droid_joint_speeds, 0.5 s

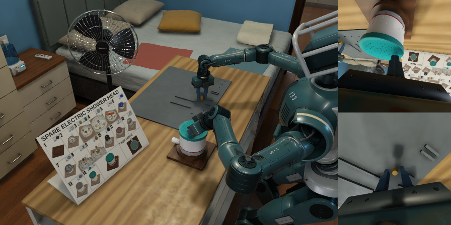R joints 85 30 -94 64 -91 82 78, 585 -218 828, 0 1 -100, -69 -72 0, 29. L joints 118 69 -117 133 -115 56 54, 455 216 961, 61 -21 -77, 33 95 0, 0. Torso joints 327. Base. Camera 77 1101 1802, 37 -70 -61, -88 -47 0

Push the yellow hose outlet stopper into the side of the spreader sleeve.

[0.00, 0.00, 0.00, 0.00, 0.00, 0.00, 0.00, 1.00, 0.00, 0.00, 0.00, 0.00, 0.00, 0.00, 0.00, 1.00, 0.000, 0.000, 0.000, 0.000]
